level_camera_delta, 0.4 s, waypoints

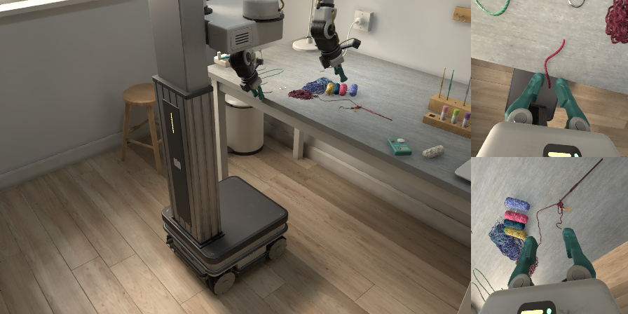R 358 571 1415, 43 88 19, 19 12 -98, 41. L 72 698 1536, 36 88 30, 63 1 -77, 17. Camera 1456, -1 54 84, 100 3 0

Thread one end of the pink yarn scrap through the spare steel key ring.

R500500500 L500501501500500500483
